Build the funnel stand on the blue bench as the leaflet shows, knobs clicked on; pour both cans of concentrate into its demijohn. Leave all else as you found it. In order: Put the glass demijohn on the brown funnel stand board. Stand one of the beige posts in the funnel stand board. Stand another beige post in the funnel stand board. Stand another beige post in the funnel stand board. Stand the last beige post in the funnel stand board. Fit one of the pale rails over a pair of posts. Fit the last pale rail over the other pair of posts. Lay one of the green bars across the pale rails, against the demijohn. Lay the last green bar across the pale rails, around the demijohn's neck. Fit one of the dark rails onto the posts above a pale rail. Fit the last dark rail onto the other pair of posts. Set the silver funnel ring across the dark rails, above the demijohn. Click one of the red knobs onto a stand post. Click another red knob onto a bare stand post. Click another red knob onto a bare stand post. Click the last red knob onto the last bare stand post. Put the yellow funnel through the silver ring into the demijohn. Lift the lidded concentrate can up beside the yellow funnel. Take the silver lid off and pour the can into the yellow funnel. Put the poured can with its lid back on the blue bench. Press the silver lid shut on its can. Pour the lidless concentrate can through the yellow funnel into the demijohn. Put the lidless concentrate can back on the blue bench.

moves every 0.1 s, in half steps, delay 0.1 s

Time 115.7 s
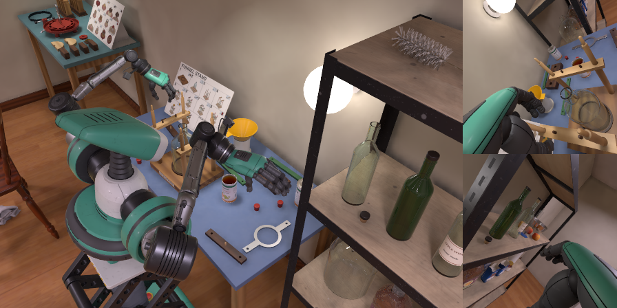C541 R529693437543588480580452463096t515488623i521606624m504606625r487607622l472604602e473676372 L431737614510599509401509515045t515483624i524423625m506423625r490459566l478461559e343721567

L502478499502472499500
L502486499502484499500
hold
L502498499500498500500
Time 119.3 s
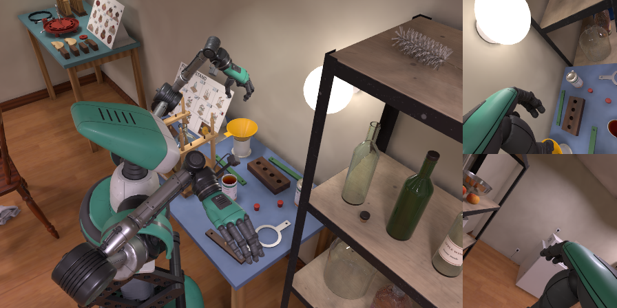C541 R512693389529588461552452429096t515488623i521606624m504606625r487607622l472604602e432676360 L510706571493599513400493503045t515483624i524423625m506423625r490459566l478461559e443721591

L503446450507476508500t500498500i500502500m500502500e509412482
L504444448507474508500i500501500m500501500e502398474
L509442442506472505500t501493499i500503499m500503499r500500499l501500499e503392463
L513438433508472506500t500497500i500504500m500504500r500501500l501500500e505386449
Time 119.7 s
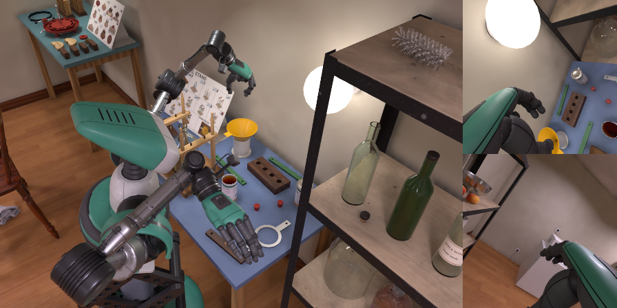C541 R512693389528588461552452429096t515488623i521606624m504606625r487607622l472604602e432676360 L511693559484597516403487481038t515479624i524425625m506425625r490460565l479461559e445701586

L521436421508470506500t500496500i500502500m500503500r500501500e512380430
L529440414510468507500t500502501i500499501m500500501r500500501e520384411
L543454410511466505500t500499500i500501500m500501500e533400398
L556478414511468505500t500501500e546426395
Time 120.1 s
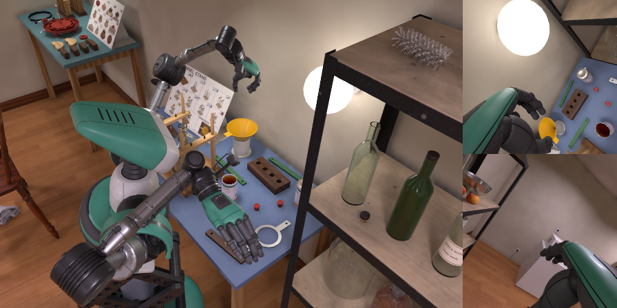C541 R512693389528588461552452429096t515488623i521606624m504606625r487607622l472604602e432676360 L517682541475595518410484459036t515478624i524427625m506427625r490460566l479461559e449678569

L572510424509472504500m500501500e558458406
L579542441508474502500e564486425
L579568463508476502500e563508446
L575584484508478502500e548510457
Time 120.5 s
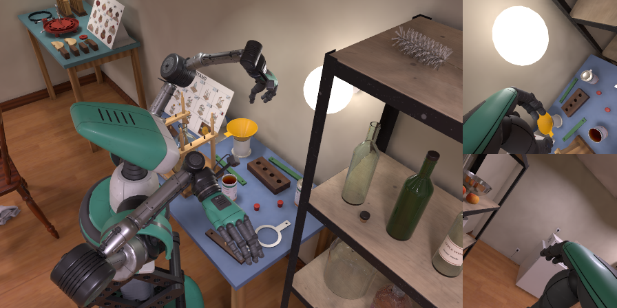C541 R512693389528588462552452429096t515488623i521606624m504606625r487607622l472604602e432676360 L532691530469593518420484442036t515479624i524428625m506428625r490460566l479461559e461674553

L568594498508480502500e542516470
L564596507507480499500e539522479
L559598516505482498500e541532489
L556600521505484498500e537536494
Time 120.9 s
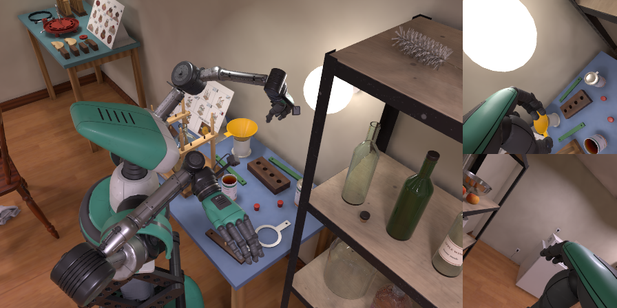C541 R512693389529588462552452429096t515488623i521606624m504606625r487607622l472604602e432676360 L545711532466592518429487431036t515479624i524428625m506428625r490460566l479461559e470678547

L552600526506486496500
L550598530506488496500
L547598532504490496500
L545600536503492495500
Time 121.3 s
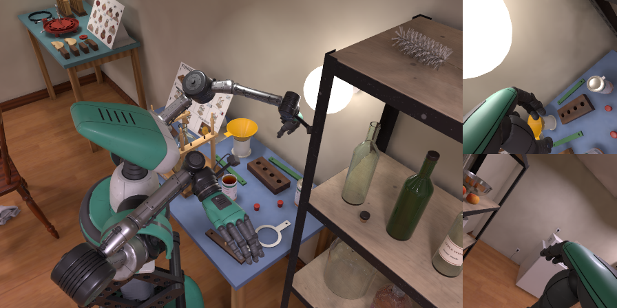C541 R512693389529588462552452429096t515488623i521606624m504606625r487607622l472604602e432676360 L554728538466592518434490425036t515479624i524428625m506428625r490460566l479461559e478687547

L544600538504492493500
L542598541504494493500
L539598542502496492500
L537598547500498491500
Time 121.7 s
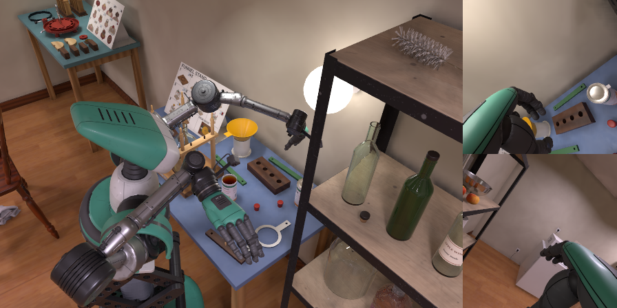C541 R512693389529588462552452429096t515488623i521606624m504606625r487607622l472604602e432676360 L563749546469593518438494422036t515479624i524428625m506428625r490460566l479461559e483697549

L534598548501498489500e514544512
L532596552501500489500e513548515
L531596554499502488500
L530596557497502487500
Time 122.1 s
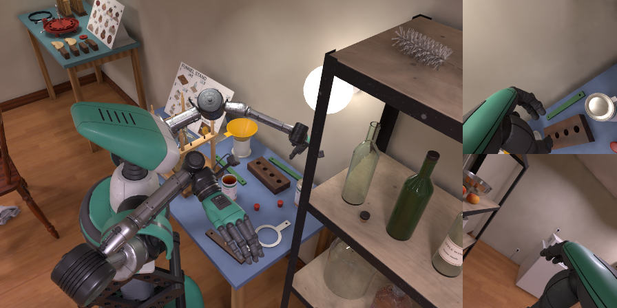C541 R512693389528588462552452429096t515488623i521606624m504606625r487607622l472604602e432677360 L571771557475595518438499422036t515479624i524428625m506428625r490460566l479461559e486708551

L527592558497504487500e500560527
L523592561498506486500
L521592566496508485500
L517592569496510485500
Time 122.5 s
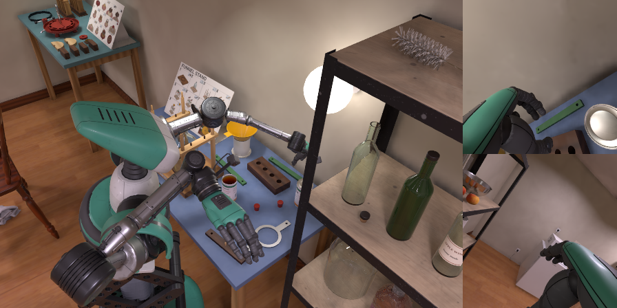C541 R512693389529588462552452429096t515488623i521606624m504606625r487607622l472604602e432676360 L576788568483597517435503424036t515479624i524428625m506428625r490460566l479461559e486719556

L513590572496512482500
L509590572496512482500
L504590569494514481500
L499584560496514482500
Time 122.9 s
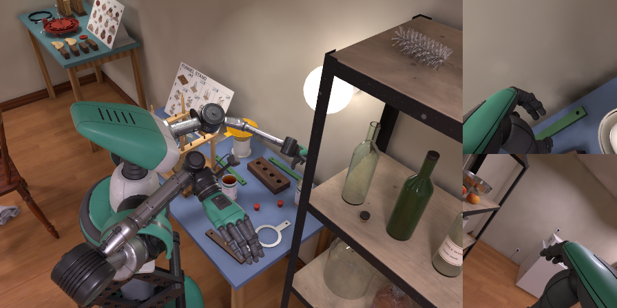C541 R512693389529588462552452429096t515488623i521606624m504606625r487607622l472604602e432676360 L579809584497599515429508430036t515479624i524428625m506428625r490460566l479461559e483730562

L496568547496512485500
L496546530496510489500
L500522513
L500506504
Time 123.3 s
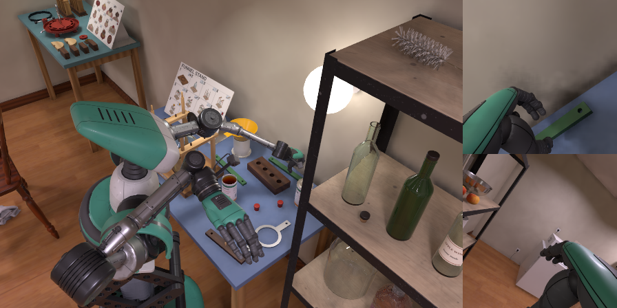C541 R512693389529588462552452429096t515488623i521606624m504606625r487607622l472604602e432676360 L578817589504599513426512434036t515479624i524428625m506428625r490460566l479461559e481736565

hold
hold
hold
hold
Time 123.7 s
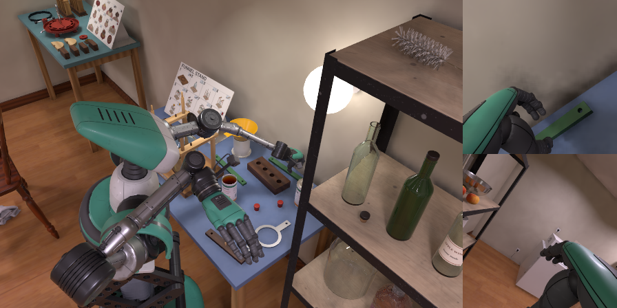C541 R512693389528588462552452429096t515488623i521606624m504606625r487607622l472604602e432676360 L579817589504599513426512434036t515479624i524428625m506428625r490460566l479461559e481736565

L500498500
hold
hold
hold
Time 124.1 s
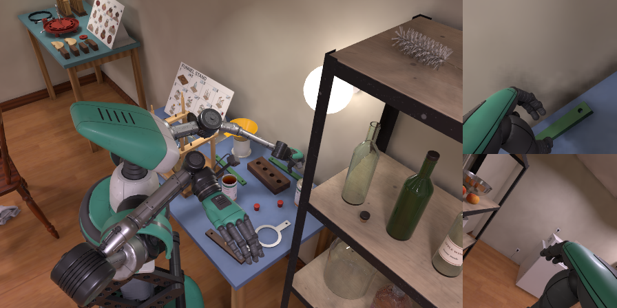C541 R512693389528588462552452429096t515488623i521606624m504606625r487607622l472604602e432676360 L579817589504599513426512434036t515479624i524428625m506428625r490460566l479461559e481736565

L504514502
L505528503499498497500
L505540503
L504538504t500498500i500502500m500503500
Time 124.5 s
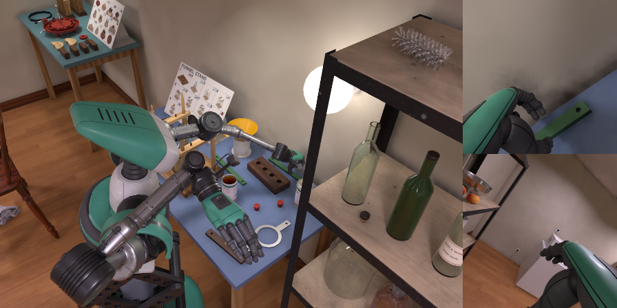C541 R512693389528588462552452429096t515488623i521606624m504606625r487607622l472604602e432676360 L579821590505599513427512433036t515479624i524428625m506428625r490460566l479461559e482740562

L502536505t500492500i500508500m500509500
L503528504t500489500i500511500m500512500
L501516503t500490500i500510500m500505500
Lt500499500i500502500
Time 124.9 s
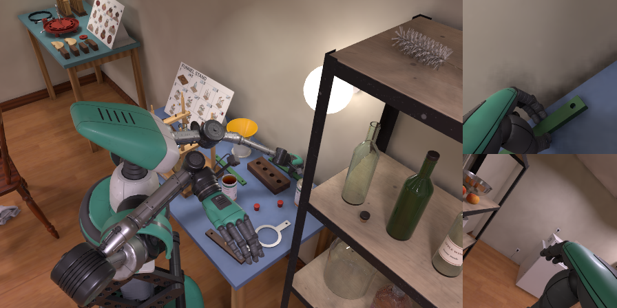C541 R512693389529588462552452429096t515488623i521606624m504606625r487607622l472604602e432676360 L580827591505599513427513433021t515472625i524436626m506436626r490460566l479461559e483746558

Lt501492498i499503499m500505498r500500499l500500499
Lt502483494i498508497m500510496r500500497l500500497
Lt503475491i498512496m499513494
Lr500500497
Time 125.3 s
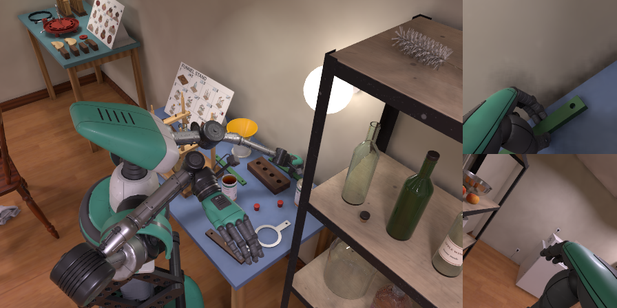C541 R512693389529588462552452429096t515488623i521606624m504606625r487607622l472604602e432676360 L580827591505599513427513433018t515470624i523437625m506437625r490460563l479460557e483746558

Lt503475491i499512496m499514494r500500497l501499498
L499492502l501499498
L499476502r500500497l500499498
L498450499499500502500
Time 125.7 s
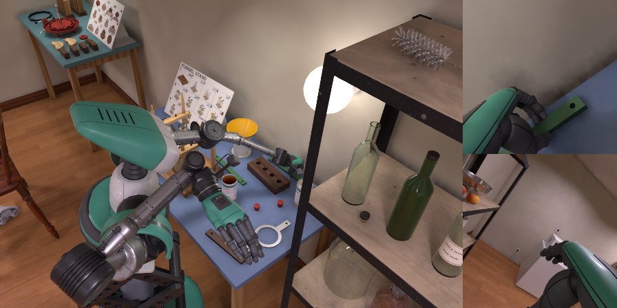C541 R512693389528588462552452429096t515488623i521606624m504606625r487607622l472604602e432676360 L580824591505599513427513433016t515469624i524438625m506438625r490460560l479459554e482744559

L495428497497502505500r500499497l500500498
L487410494496504507500i498510497m499514494l500499498
L479398487496506509500e469426549
L471392481495508506500t502480493i498512496m500515493r500499498l500499498e462424553
